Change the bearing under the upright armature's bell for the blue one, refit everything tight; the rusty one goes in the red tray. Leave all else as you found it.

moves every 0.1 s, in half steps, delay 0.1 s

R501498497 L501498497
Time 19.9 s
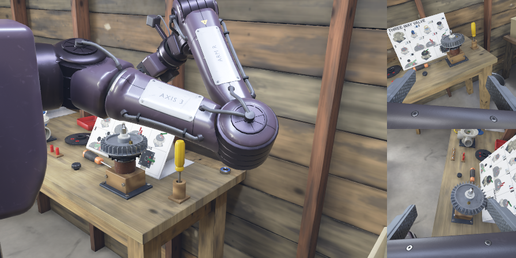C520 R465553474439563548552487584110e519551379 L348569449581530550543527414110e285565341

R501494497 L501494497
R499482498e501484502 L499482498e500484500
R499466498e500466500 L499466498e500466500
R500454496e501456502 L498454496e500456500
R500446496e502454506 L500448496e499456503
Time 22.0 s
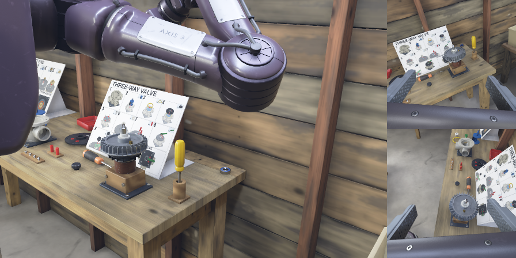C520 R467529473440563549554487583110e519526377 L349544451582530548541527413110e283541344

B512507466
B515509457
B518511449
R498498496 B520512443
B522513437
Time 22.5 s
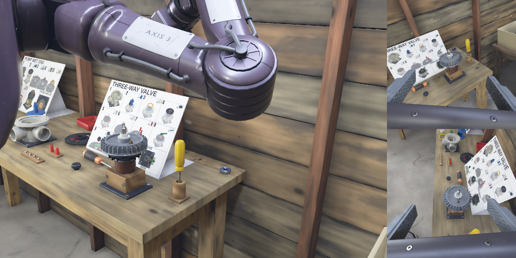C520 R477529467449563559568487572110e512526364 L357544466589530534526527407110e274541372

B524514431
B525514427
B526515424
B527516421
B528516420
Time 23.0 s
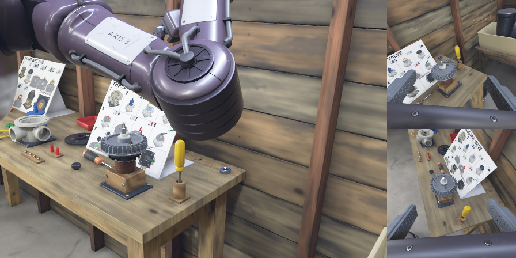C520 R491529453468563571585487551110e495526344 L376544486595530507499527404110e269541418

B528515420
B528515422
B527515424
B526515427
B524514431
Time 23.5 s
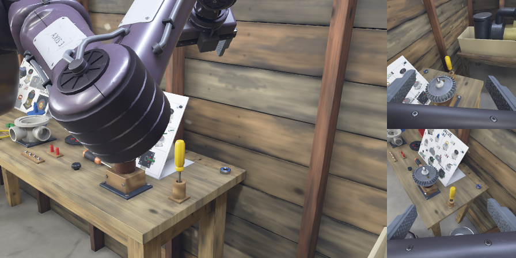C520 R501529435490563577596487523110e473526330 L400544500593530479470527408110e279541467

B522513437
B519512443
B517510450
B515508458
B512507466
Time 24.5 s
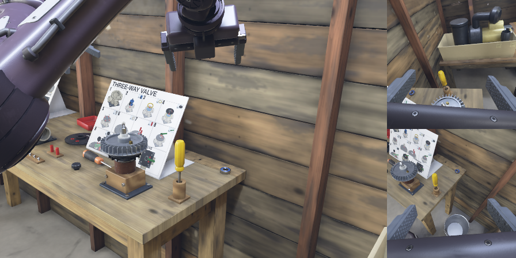C520 R505529417510563577599487497110e450526323 L424544506584530455448527419110e299541506

hold
hold
L498500501
hold
hold
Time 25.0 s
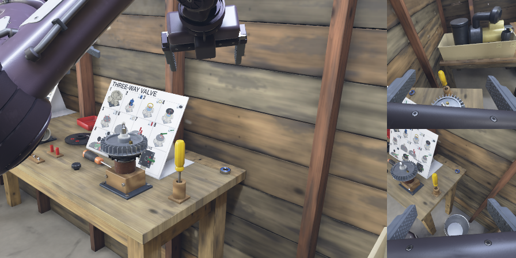C520 R505529418510563577599487497110e451526323 L425544506584530455448527419110e299541506

hold
L512518497501496502460
L530540498501490508460
L548564501500478520460
L563582503499462533500
L567592504498450545500
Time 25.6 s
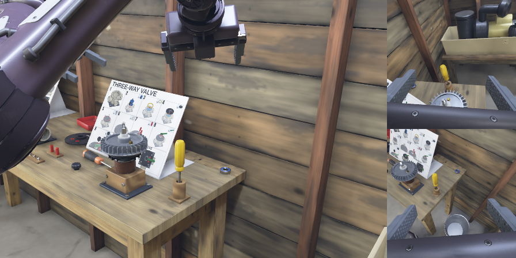C520 R505529418510563577599487497110e451526323 L433555507585539466455521413109e306546507

L561592504495442550460
L552586504490442548460
L540576502488450542500
L525560502491464530500
L513544501495476518500
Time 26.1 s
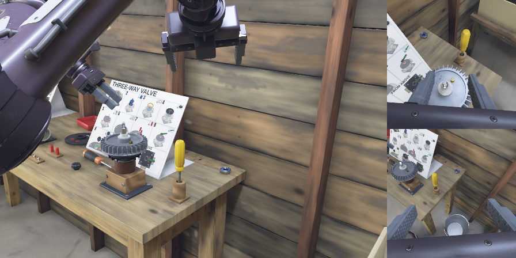C520 R506529417510563577599487497110e451526323 L448579508570572499496502400048e330551512

L502524499497488508500
hold
hold
hold
hold
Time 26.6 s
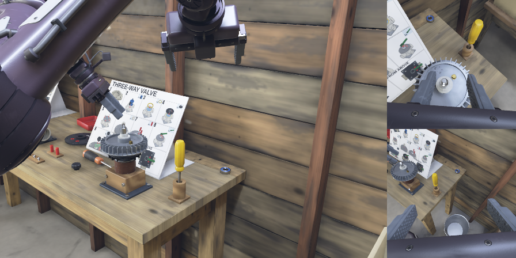C520 R505529417510563577599487497110e450526323 L449583508566575502504500400048e332552511

hold
hold
hold
hold
L500512504
L502528510
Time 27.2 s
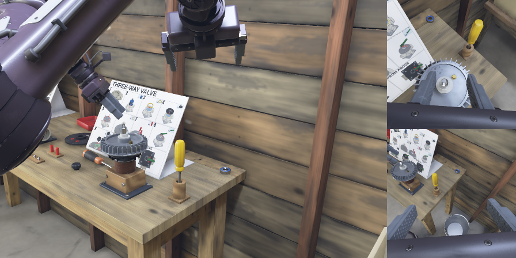C520 R505529417510563577599487497110e450526323 L450584509566575503504500400048e332552511

L505538511
L504544509
L502544506
L500542504
L498532501
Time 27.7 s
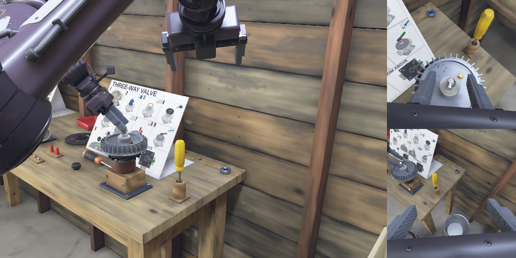C520 R505529417510563577599487497110e450526323 L451596511566575502504500400048e331555509

L498520501500500500460
L497510499500500500460
L497504499500500500460
L497500499500500500460
L497500499500500500471
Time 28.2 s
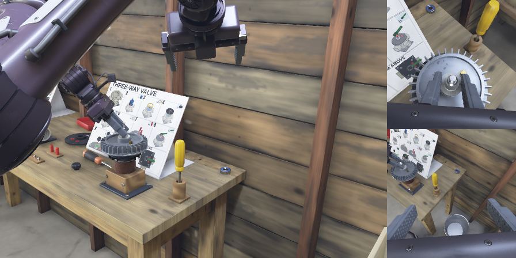C520 R505529417510563577599487497110e450526323 L451599511565576502503500400022e331556508

hold
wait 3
L498492501
L497484499
L497474499
L496472500e508498503
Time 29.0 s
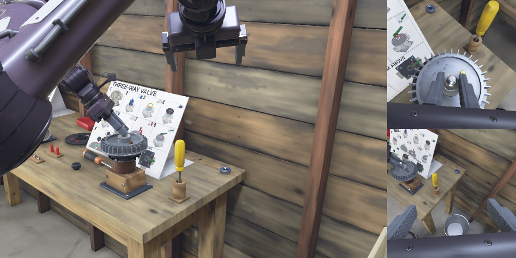C520 R505529417510563577599487497110e451526323 L451597511566575503504500400021e331555509

L498456501
L497442503
L494440520502494499500
L484456544500488500500
L470476576500478500500
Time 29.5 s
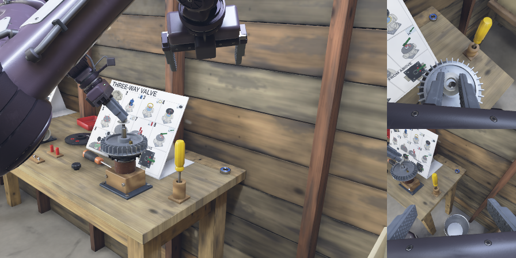C520 R505529417510563577599487497110e451526323 L451585514565576505507500400021e332551512

L455498598500470500500
L436526584499464498500
L421550554500462500500
L415572520502466499500
L416588493502470499500
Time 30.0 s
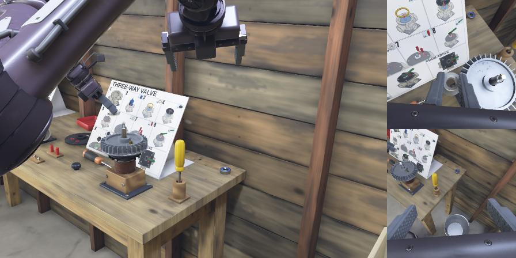C520 R505529418510563577599487498110e450526323 L435591534561576524536500407021e316552508

L427600477500476500500
L441606473500482500500
L456614478500488500500
L469618483502492499500
L480606489502494499500
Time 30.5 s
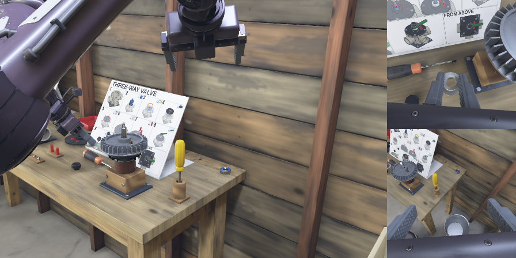C520 R505529417510563577599487497110e451526323 L419621528555576534552500415021e303556497

L489588494
L497568497
L499550498
L497532499
L499518498500500500527
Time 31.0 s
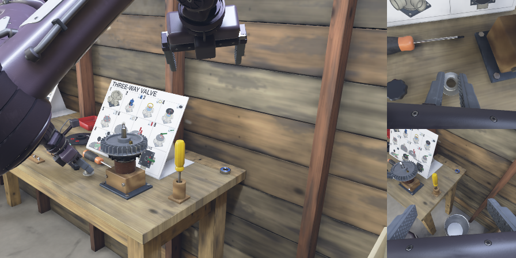C520 R505529417510563577599487497110e451526323 L417641527555576536554500416021e306561494

L497508499
L497504499
hold
hold
hold
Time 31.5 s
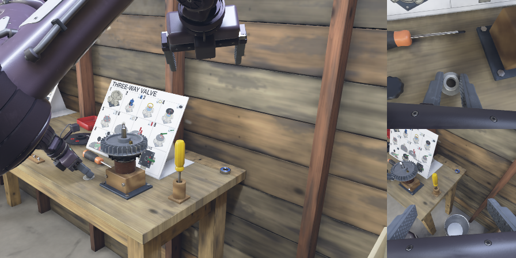C520 R505529417510563577599487497110e451526323 L417643527555576536554500416040e307562493

hold
hold
hold
R496510517500500500460 L499478498e492498497
R500526535498500501460 L497454499
R509542557494502501460 L496432500
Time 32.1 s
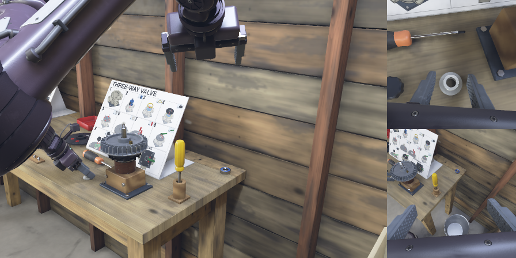C520 R505531420510563577599487497110e453526323 L417640527555576536554500416048e305561493

R520554576489502500500 L494416502499498498500
R534560588486504502500e597464528 L487402501500496500500
R545564589482506503460e615456544 L478390501500494500500
R547564589479506502500e624450564 L472386501498492501500
R545564589476508504500e624454584 L466390502498492501500
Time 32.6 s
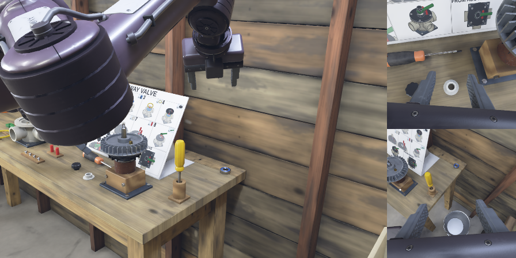C520 R514547442510573567599490496060e479516334 L413614527554576537557500418048e297551497

R542566591474508505500 L461398501498490501500
R533568592469508505500 L459414500499490503500
R515570594467510505500 L466442502501490502500
R497572593466510508500 L475470502500492500500
R471572589465510509500 L483488501498496501500
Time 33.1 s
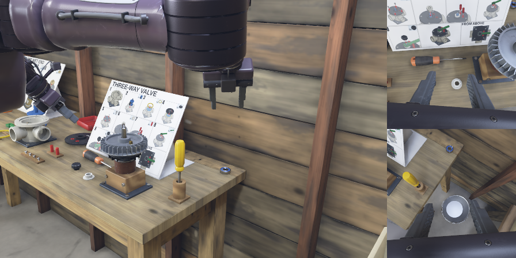C520 R523567468509589544599494491056e506507369 L405592528549576542564501423048e292542499

R448570581465510509500e535490670
R426566571465510509500e515488661
R415558561468508507500e495478655
R410554550473508507500e480470640
R415548539477506508500e469470625
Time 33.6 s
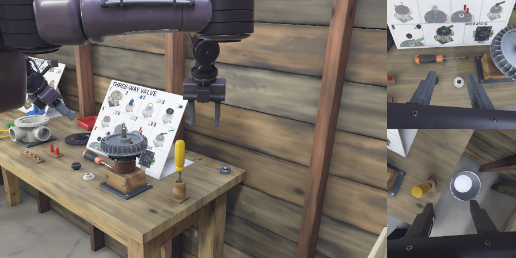C520 R506586488504599512599498484056e509502411 L403591528549577542565500424048e292542500

R435538526483504505500e471482593
R459528516490504502500e477492562
R480518504496502502500e486496532
hold
hold
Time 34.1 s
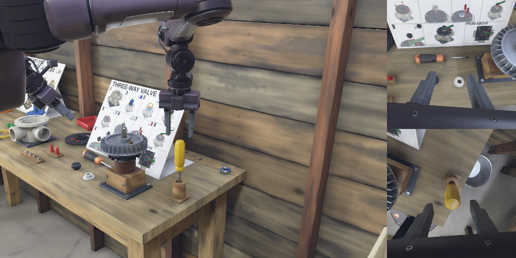C520 R493594494501600500598499480056e504499425 L403592528549577542565500424048e292542500

hold
hold
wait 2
R498498496
hold
hold
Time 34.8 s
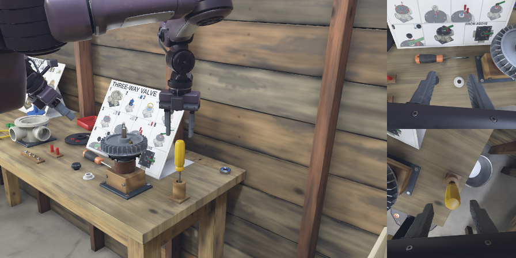C520 R493594494500600500598500481056e504499425 L403591528549577542565500424048e292542500

hold
R499514498
R500530496
R500542496
R501546497500500500500
R500550496
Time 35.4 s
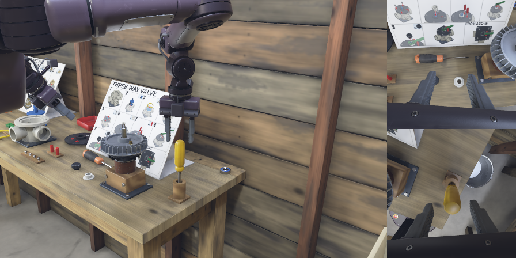C520 R493601493500600500598500481056e504503426 L403591528549577542565500424048e292542500

R500550496
R500546496
R498542496
R499532498
R499520498500500500460
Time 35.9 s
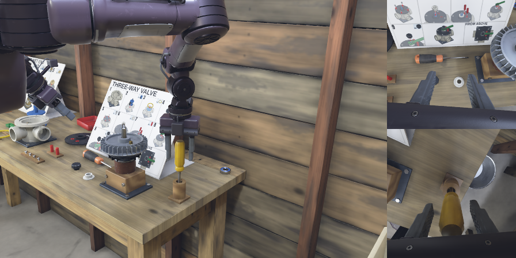C520 R493614493500600500598500481056e503509428 L403591528549577542565500424048e292542500

R499510498500500500460
R499502498501500502460
hold
R499498498500500500460
R499498498500500500466
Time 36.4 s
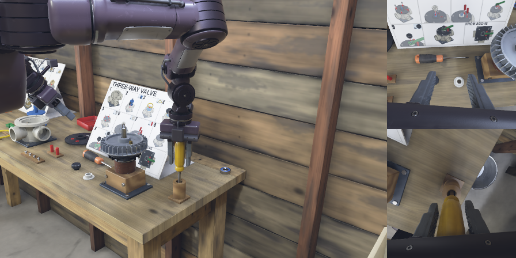C520 R493616493499600500598501481027e503510429 L403591528549577542565500424048e292542500

hold
hold
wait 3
R499488498
R499474498
R499452498
